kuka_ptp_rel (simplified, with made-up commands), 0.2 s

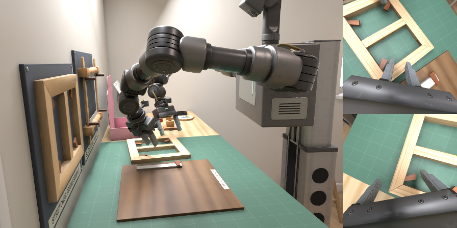R joints 106 43 -125 110 -52 29 -154, 429 -239 56, -31 35 -88, 74 67 0, 104. L joints 103 10 -121 85 -38 39 -129, 510 5 74, -32 -41 -85, -81 58 2, 29. Torso joints 703. Base. Camera 434 1032 388, -1 -98 -19, -100 1 -3

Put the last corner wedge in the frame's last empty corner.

R: PTP_REL {A1 0.01, A2 -0.07, A3 0.05, A4 0.05, A5 0.00, A6 -0.04, A7 0.13}
L: PTP_REL {A1 0.54, A2 5.34, A3 2.42, A4 9.84, A5 -0.88, A6 -9.29, A7 8.59}
